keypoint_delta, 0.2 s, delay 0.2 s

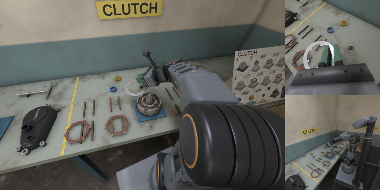R -11 365 467, -72 54 44, 49 -6 87, 11. Base. Head -23 46. Camera 521, 0 72 70, 100 0 0

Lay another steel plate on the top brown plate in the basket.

R547506483508499513499500495 B500500500
